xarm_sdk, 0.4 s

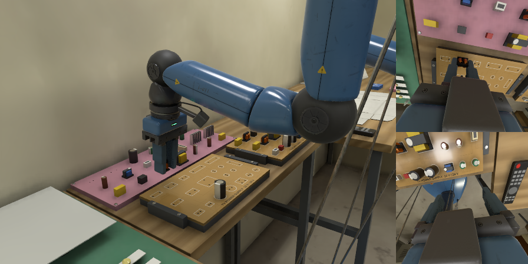R 230 -250 93, 0 0 -100, 0 -100 0, 94. L 421 239 61, 9 0 -100, 0 -100 0, 25. Camera -67 723 382, 59 -74 -34, -79 -61 -4
right.set_servo_cartesian([230.0, -250.3, 93.3, 180.0, 0.0, 0.0])
right.set_gripper_position(850)
left.set_servo_cartesian([421.3, 238.6, 61.2, -179.9, -5.3, 0.1])
left.set_gripper_position(223)

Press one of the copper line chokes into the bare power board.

right.set_servo_cartesian([230.3, -250.3, 93.2, 180.0, 0.0, 0.0])
left.set_servo_cartesian([401.8, 236.9, 34.7, -180.0, -5.1, 0.1])
left.set_gripper_position(135)
